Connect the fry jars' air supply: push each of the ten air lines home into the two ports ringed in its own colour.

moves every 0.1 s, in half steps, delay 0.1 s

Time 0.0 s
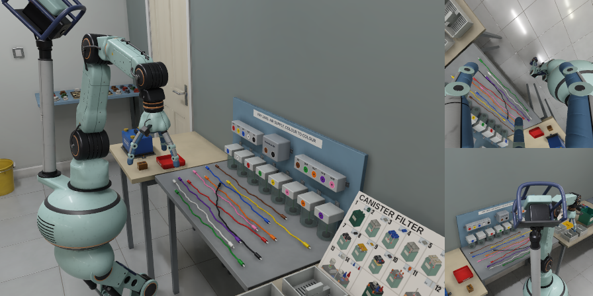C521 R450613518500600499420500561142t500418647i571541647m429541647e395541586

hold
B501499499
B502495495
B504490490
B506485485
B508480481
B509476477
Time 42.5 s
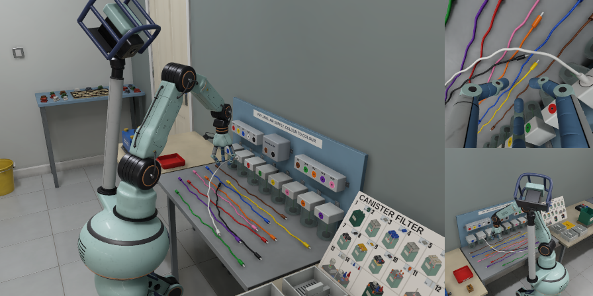C521 R504682659505600500587495549039t500472646i524514647m476514647e460567601

R494516410497536501500
R494516410497536501500
R494514410499536502500
R494514410499536502500
R493514411497536501500
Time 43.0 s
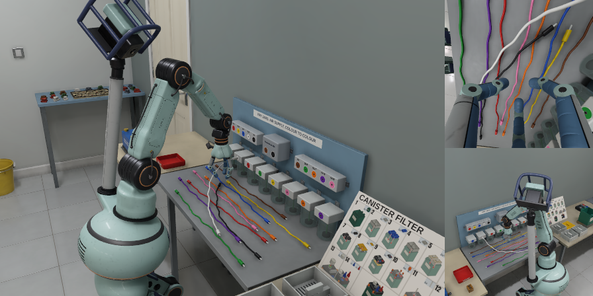C521 R503686633503600498599497516039t500472646i524514647m476514647e456561590

R494514410497536501500
R495516408499536502500
R495516408499536502500
R495516408499538502500
R494514410499536502500
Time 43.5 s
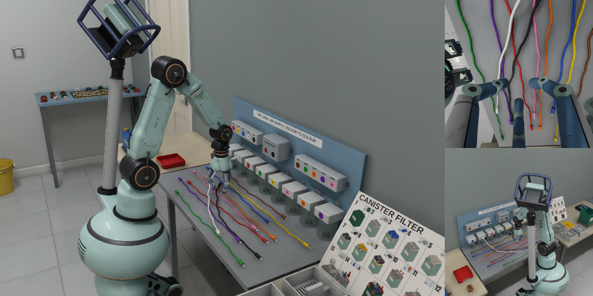C521 R501690608501600497598499482039t500472646i524514647m476514647e454559582

R492514409497536501500
R494514410497536501500
R494516410499536502500
R495520412499536502500
R496536419499532502500
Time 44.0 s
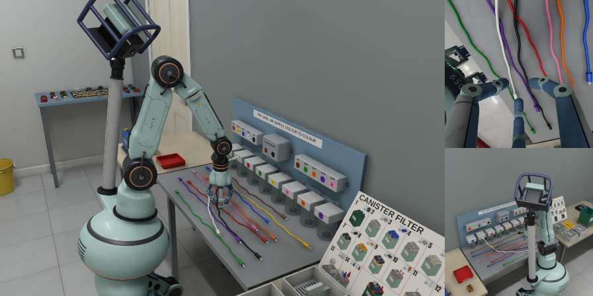C521 R500694583498600498586500449039t500472646i524514647m476514647e455558577

R497550436497524501500
R498548463498514499500
R498540486
R499524497
hold
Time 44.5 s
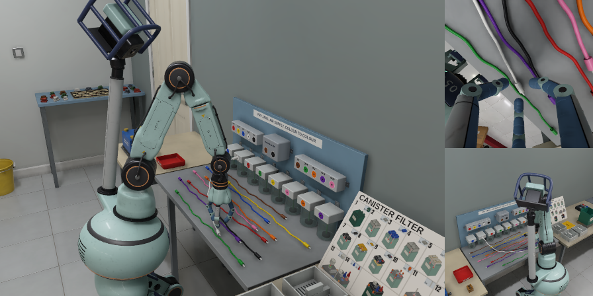C521 R499706571497600498577501436039t500472646i524514647m476514647e467563576

hold
hold
hold
R500480509
R500462522500498500500
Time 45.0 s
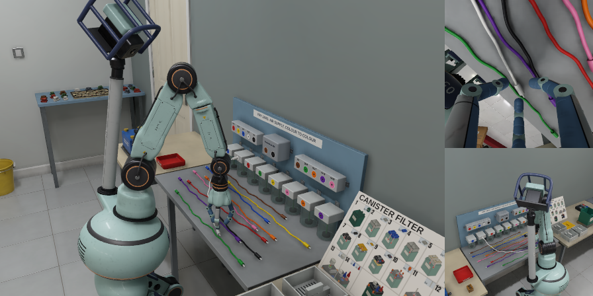C521 R499704572498600498577501437039t500472646i524514647m476514647e465562576

R500464554500488500500
R498476584500478500500
R500486603502472501500
R498492606503470499500
R492496606503468499500
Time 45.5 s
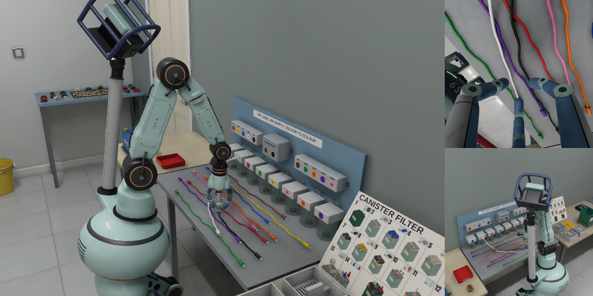C521 R498698594499600497588500453039t500472646i524514647m476514647e458560581

R485496606503468499500
R478496607504468500500
R470496608504468500500
R466500604504468500500
R466510599504470502500
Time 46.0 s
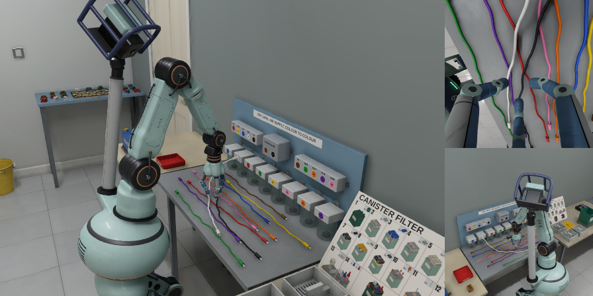C521 R491697623500600499598499482039t500472646i524514647m476514647e457562590

R478534585502482501500
R491554567
R499544555
R503522544
R502506523
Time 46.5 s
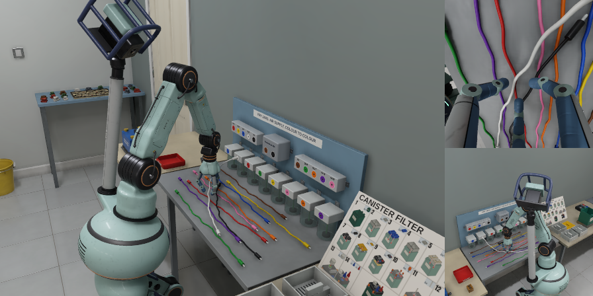C521 R489706642500600499599500490039t500472646i524514647m476514647e463569604

R499502506
hold
hold
hold
R500502500500504500500t500510500i496497500m505497500
R501506498500510500500
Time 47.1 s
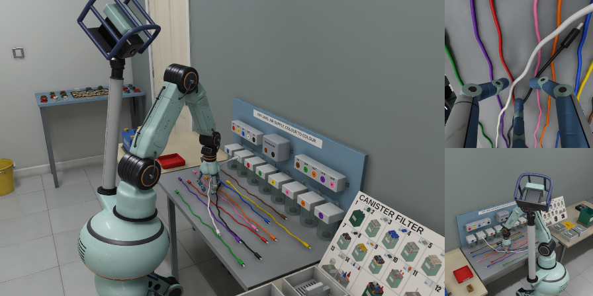C521 R488707642500600500599500488037t500474646i523514647m477513647e463570604

R499510497500514500500t500505500i495497500m505497500
R498512499500516500500t500503500i495497500m505497500
R498512499500516500500t500501500i495497500
R498510499501516498500t500507497i492496496m508495496
R498510499501516498500t500501500i497499499m503498499
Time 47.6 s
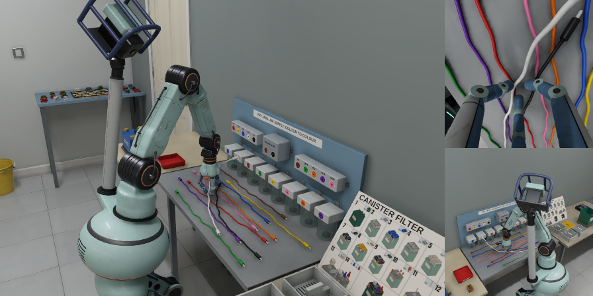C521 R488709642500600500597500474018t500483646i515509646m485509646e464571606

R500512500500514500500t500499501i500500501m500500501
R500512500500512500500
R500510500502510501500m498501501
R500510500502506501500
R500500500500500500500
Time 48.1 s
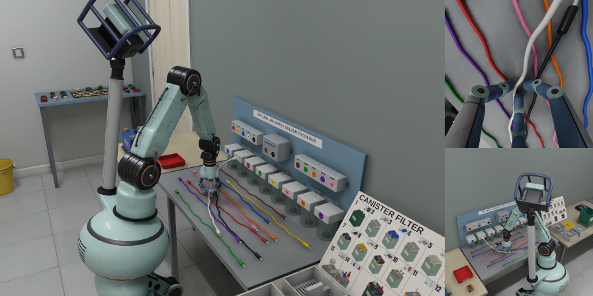C521 R488712642500600501593500464018t500483646i515509647m485508646e465572607

hold
R500502500500500500500
hold
Rm498501501
hold
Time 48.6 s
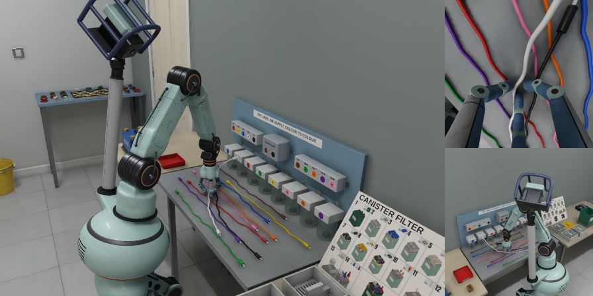C521 R488712642500600501594500465019t500482647i515509647m485508646e465572607

hold
Rt500501500i498499500m500500501
R500500500498502499500t500505500i495497500m504498500
R500500500498504499500
Rt500506500i495497500m505497500
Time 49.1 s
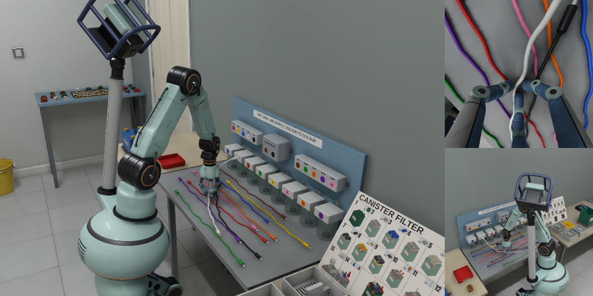C521 R488712642500600500593500463013t500485647i512507647m487508647e465572607

Rt500506500i495497500m505497500
Rt500505499i495497499m505496499
Rt500501499i494496499m507496499
Ri494496499m507495499
Ri494496499
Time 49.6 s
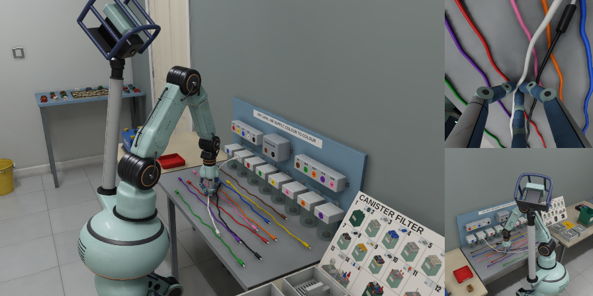C521 R488711642500600500593500463005t500485648i507504648m492506648e465572607

Rt500502499i493496499m507495499
Rt500504499i496498498m504497498
Rt500521489i476486481m524485481
Rt500536475i461477457m540476457
Rt500544462i455474436m546473436
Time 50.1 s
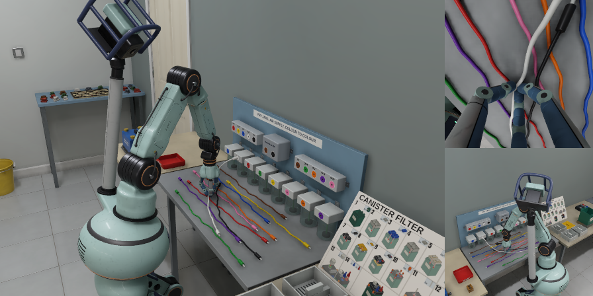C521 R488712642500600500593500463000t500487647i504503648m495503648e465572607

R500500500500498500500t500543463m545474437
R496486503500488500500i455474437m545475438
R492474507500478500500
R483478516500472500500
R473490527500470500500
